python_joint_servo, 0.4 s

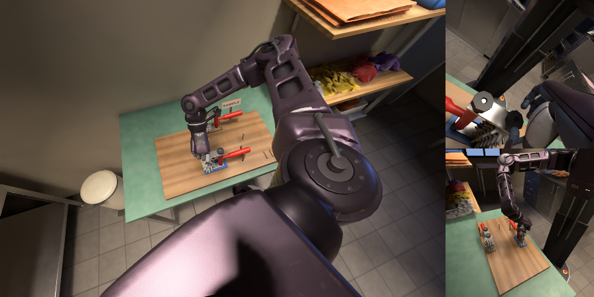R joints 83 47 -118 100 119 -67 -112, 350 -165 159, 0 0 -100, -86 50 0, 20, tips 14 17 91, 14 62 92, 5 37 62, -9 34 55, -19 34 49. Torso joints 808. Base. Head -39 62. Camera 102 -44 711, 37 -30 -88, -64 -77 0
arm.servo_j([1.448, 0.824, -2.052, 1.742, 2.074, -1.170, -1.951])
arm.gripper.move(0.020)
arm.move_thumb(0.014, 0.017, 0.091)
arm.move_index(0.014, 0.062, 0.092)
arm.move_middle(0.005, 0.037, 0.062)
arm.move_ring(-0.009, 0.034, 0.055)
arm.move_little(-0.019, 0.034, 0.049)
torso.move(0.808)
base.move(0.000, 0.000, 0.000)
head.move(-0.688, 1.075)

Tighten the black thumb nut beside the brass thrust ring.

arm.servo_j([1.584, 0.537, -2.279, 1.752, 1.948, -1.339, -2.449])
arm.move_thumb(0.013, 0.016, 0.090)
arm.move_index(0.014, 0.062, 0.091)
arm.move_middle(0.005, 0.036, 0.062)
arm.move_little(-0.018, 0.034, 0.050)
